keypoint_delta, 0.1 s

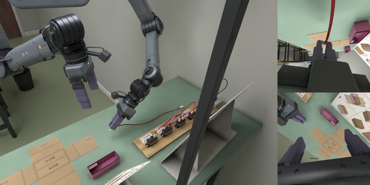R -150 369 480, 16 99 -5, -3 -5 -100, 94. L -105 626 588, -58 74 -35, 30 -21 -93, 11. Base. Camera 708, 1 60 80, 100 -2 0

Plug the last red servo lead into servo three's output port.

R500500500500500500500500500 L504478496511517519522515500
